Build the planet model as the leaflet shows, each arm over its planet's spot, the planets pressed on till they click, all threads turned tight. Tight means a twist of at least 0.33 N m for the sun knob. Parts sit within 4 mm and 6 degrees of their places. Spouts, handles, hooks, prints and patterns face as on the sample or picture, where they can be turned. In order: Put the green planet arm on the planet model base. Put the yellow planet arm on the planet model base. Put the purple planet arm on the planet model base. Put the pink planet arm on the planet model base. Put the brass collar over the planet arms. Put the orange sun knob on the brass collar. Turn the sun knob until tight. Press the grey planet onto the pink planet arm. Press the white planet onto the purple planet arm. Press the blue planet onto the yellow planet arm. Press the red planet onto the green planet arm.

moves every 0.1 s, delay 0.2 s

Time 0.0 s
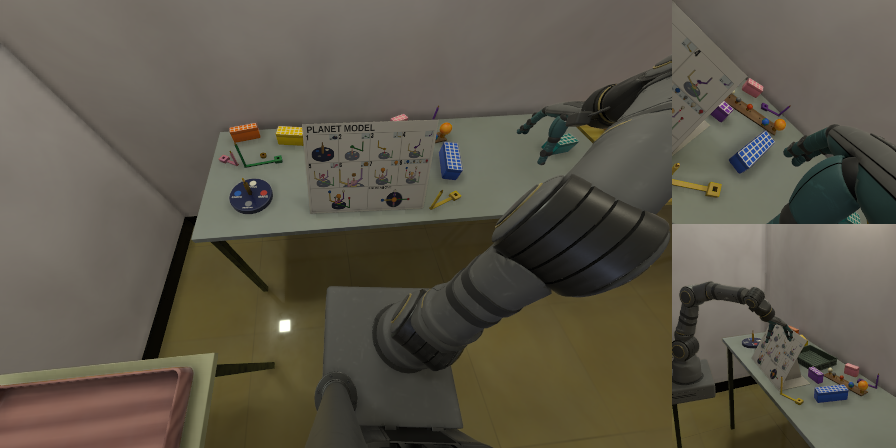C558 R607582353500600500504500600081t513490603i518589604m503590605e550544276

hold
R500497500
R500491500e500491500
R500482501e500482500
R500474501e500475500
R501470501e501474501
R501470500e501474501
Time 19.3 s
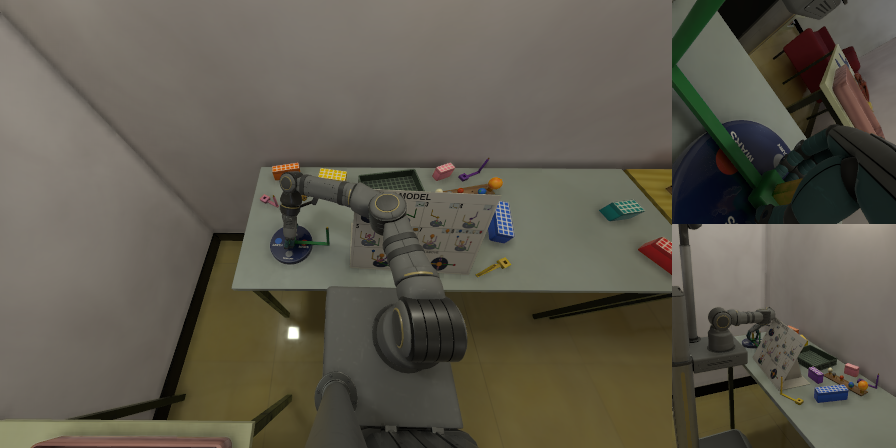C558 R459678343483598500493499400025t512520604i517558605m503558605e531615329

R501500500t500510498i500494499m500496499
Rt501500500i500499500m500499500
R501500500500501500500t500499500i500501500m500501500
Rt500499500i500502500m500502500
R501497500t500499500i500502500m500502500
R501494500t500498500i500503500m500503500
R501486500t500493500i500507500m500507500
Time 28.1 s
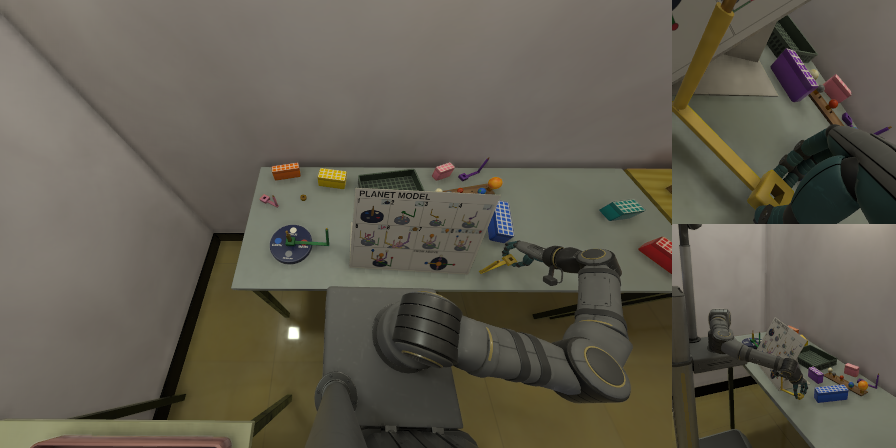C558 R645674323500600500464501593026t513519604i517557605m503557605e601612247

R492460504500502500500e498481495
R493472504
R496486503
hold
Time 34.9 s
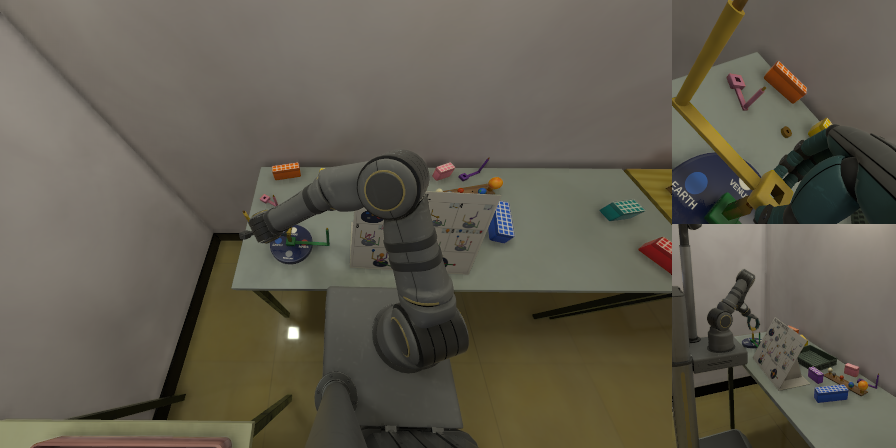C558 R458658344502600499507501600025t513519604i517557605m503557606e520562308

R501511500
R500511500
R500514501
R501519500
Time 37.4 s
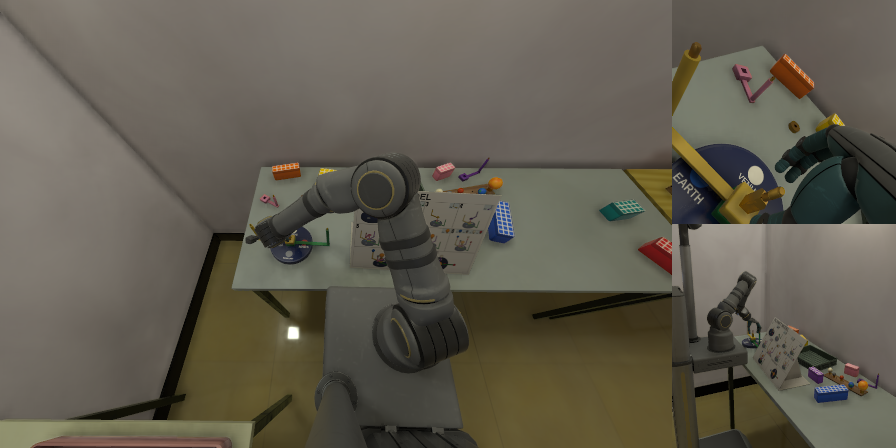C558 R460662345501600499506501600043t513512605i518566605m503567605e519564309

R545477540e533486490
R549487545
R550492547
R550498548t500501500
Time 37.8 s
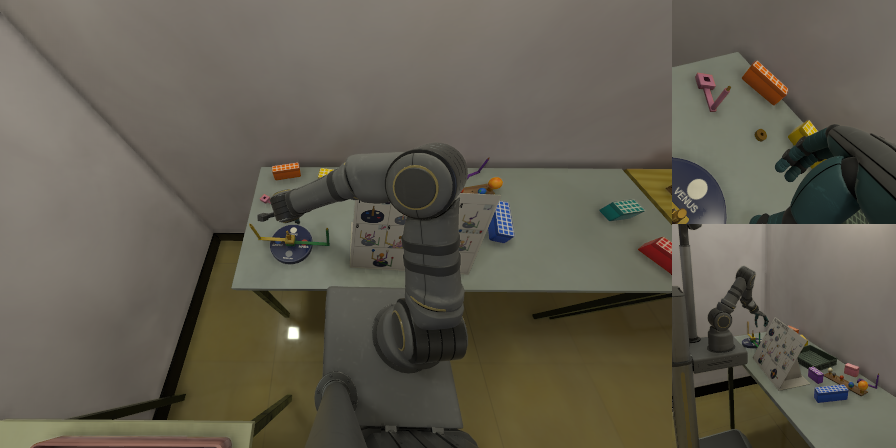C558 R471650356501600499505501600043t513511605i518567605m504567605e530556304

R550501548501499500500
R549503548
R550503548
R550504548e525516515
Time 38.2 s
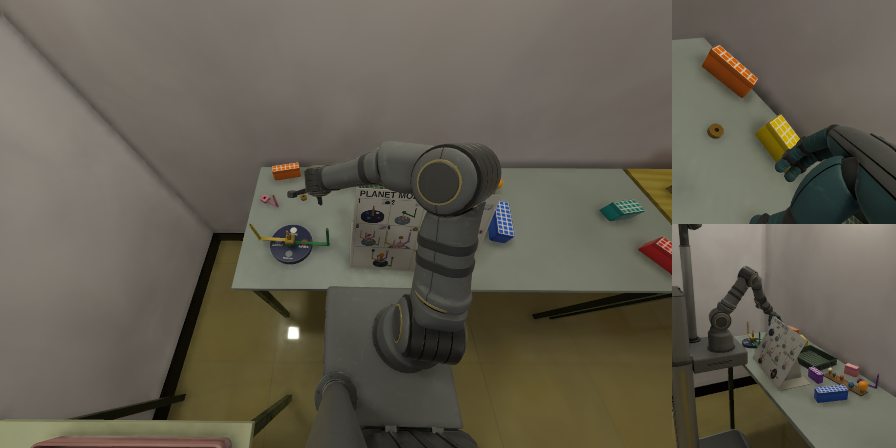C558 R489648372501600499504501600043t513512605i518567605m504567605e539556304

R550505547500499501500
R548506544
R544505540
R534504531
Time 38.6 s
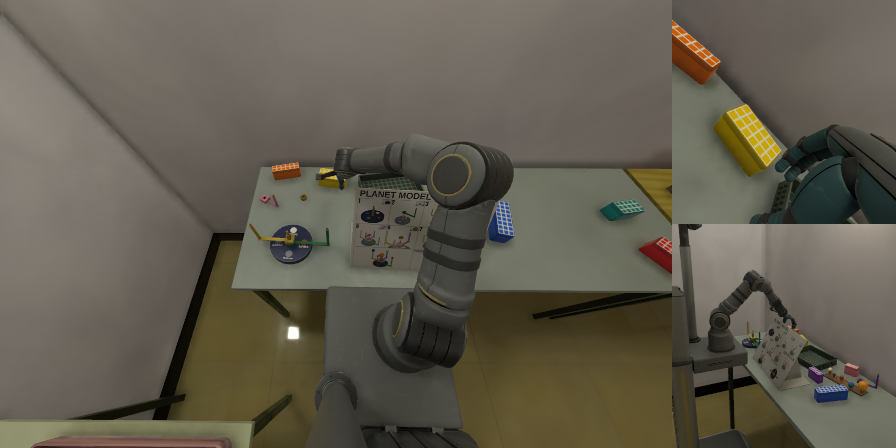C558 R507650389501600499503500600043t513512605i518567605m504567605e547561309

R524503521
R514501511
hold
hold
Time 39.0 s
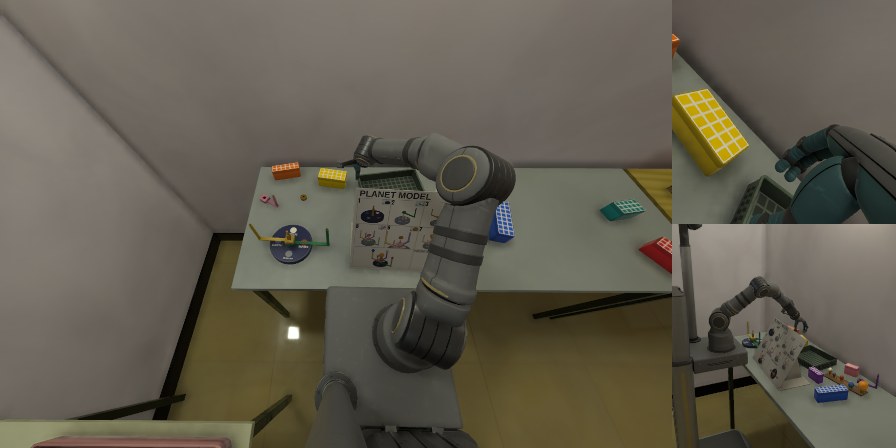C558 R520651401500600499503501600043t513512605i518567605m504567605e554567313

hold
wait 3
R499500499
hold
hold
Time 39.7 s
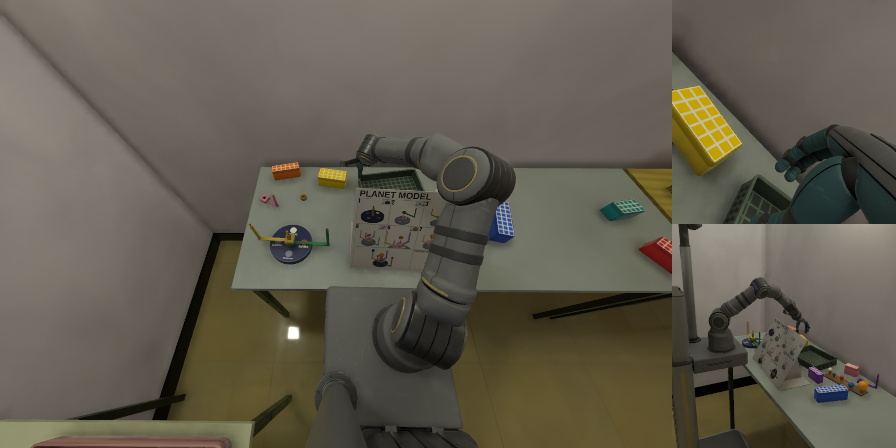C558 R521651402500600500503500600043t513512605i518567605m504567605e554568313

hold
hold
B501495500
B502485500
B503474501
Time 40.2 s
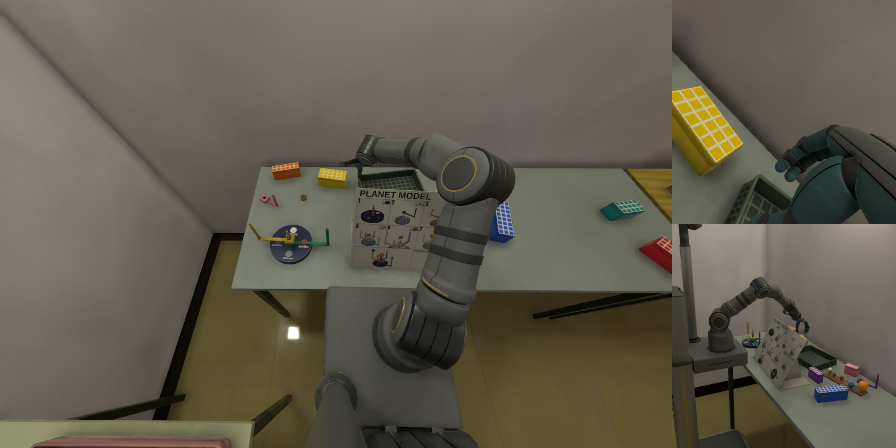C558 R521652401500600500503500600043t513512605i518567605m504567605e554567313

B504464501
B506455501
B507447501
B508441501
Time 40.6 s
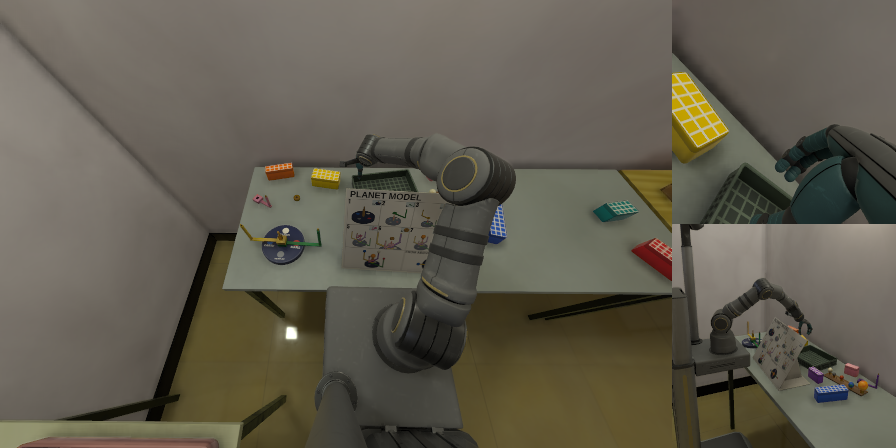C558 R521651401500600500503500600043t513512605i518567605m504567605e555567313

B508437501
B509433501
B509431501
B509432501
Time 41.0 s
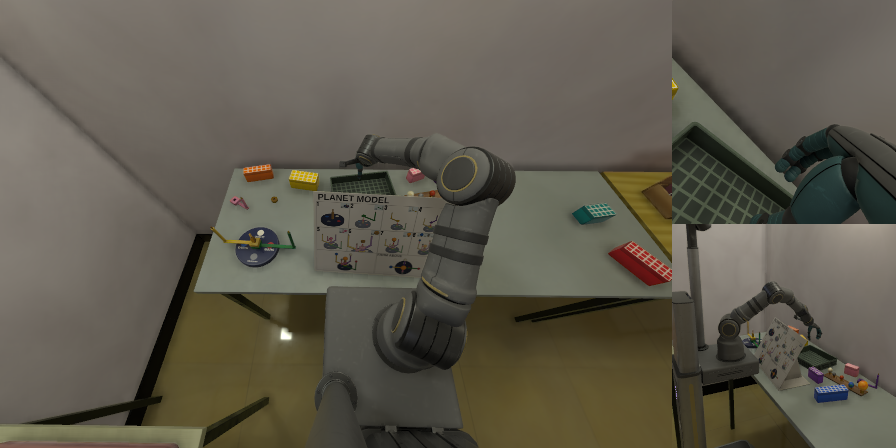C558 R521652401500600500503500600043t513512605i518567605m504567605e554567313

B508434502
B508438502
B507443501
B507450500
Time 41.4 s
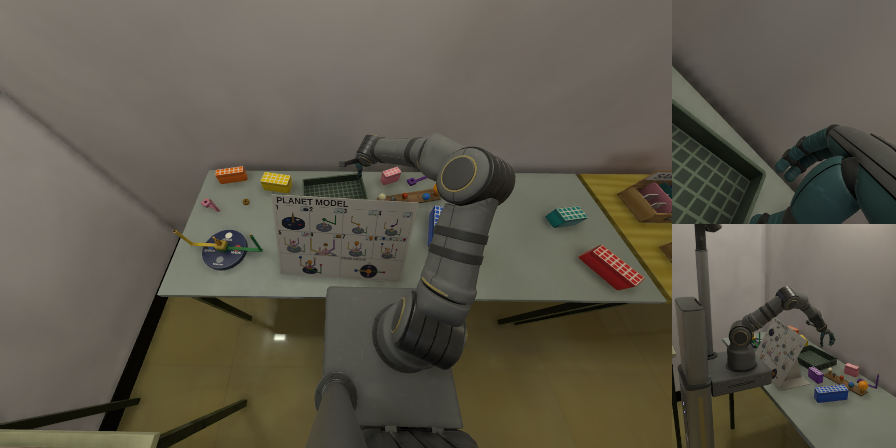C558 R521652401500600500503500600043t513512605i518567605m504567605e554568313

B506459501
B504468501
B503478500
B501489500
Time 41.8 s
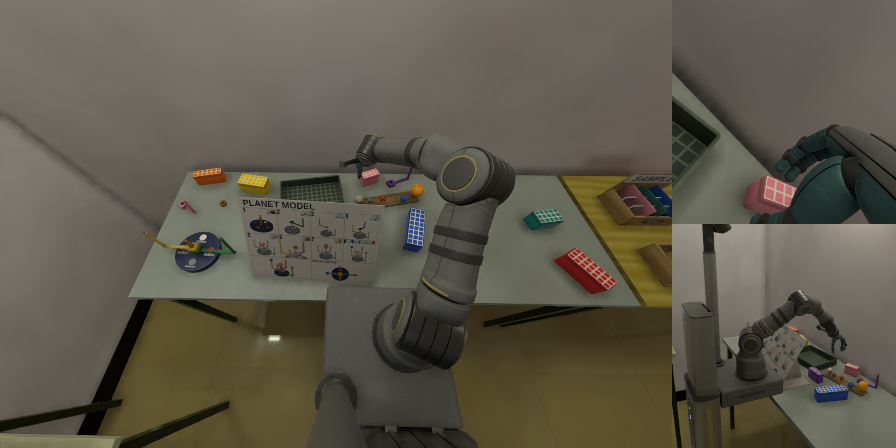C558 R521652401500600500503500600043t513512605i518567605m504567605e553568313

hold
hold
hold
hold
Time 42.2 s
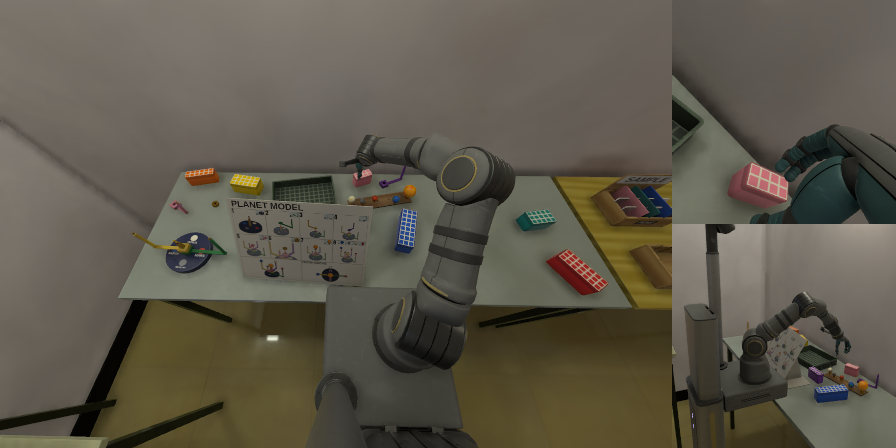C558 R521652401500600500503500600043t513512605i518567605m504567605e554568313

hold
hold
R507502503500498500500
R516506506500495500500
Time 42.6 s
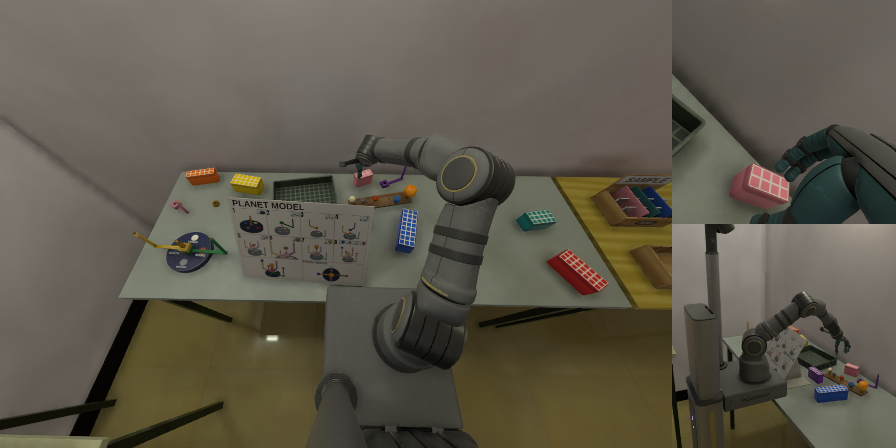C558 R521652401500600500503500600043t513512605i518567605m504567605e554568313

R532512513500491500500
R544518518500486500500
R552525522500483500500
R554529523501481501500
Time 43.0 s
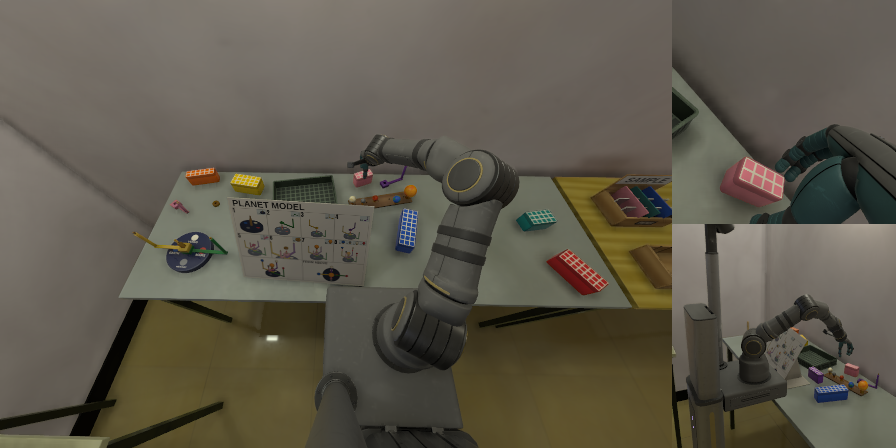C558 R528654404500600499496501600043t513512605i518567605m504567605e558570314

R550534521501481500500
R544537517501482500500
R530534511501485500500
R518527506501490500500
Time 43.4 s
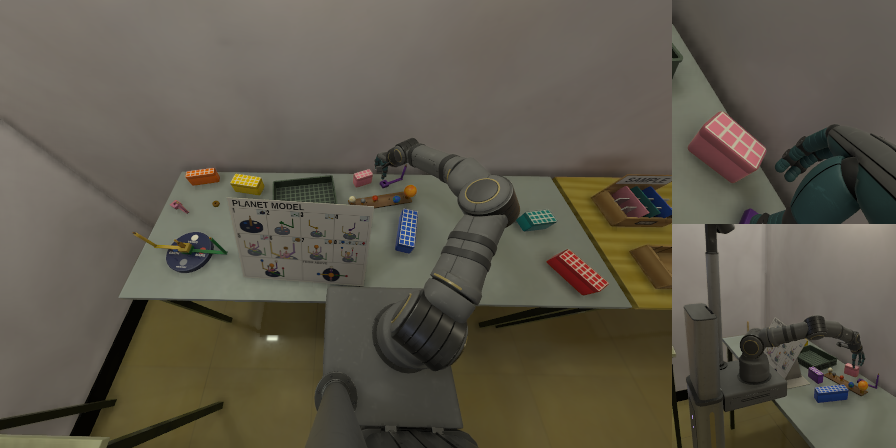C558 R546665412500600500474500596043t513512605i518567605m504567605e572587316

R507515502500494500500
hold
R500501500
hold
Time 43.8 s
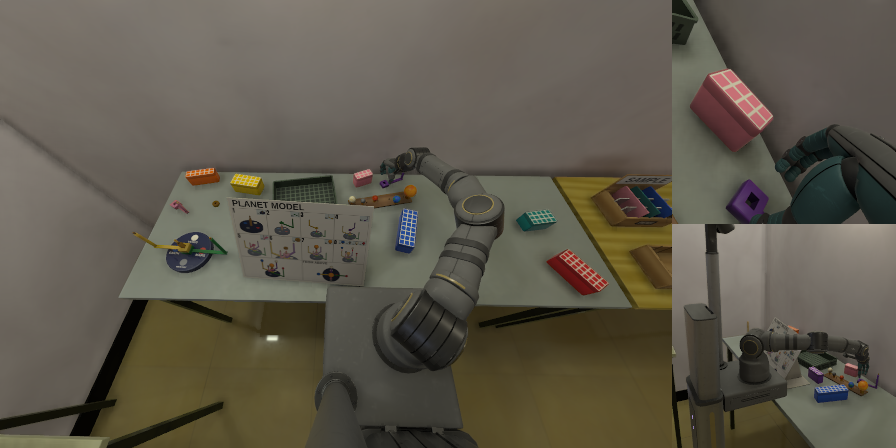C558 R552674414499600500462500593043t513512605i518567605m504567605e576602317

hold
R499505500501500499500
R499511500
R499517500
R500519499
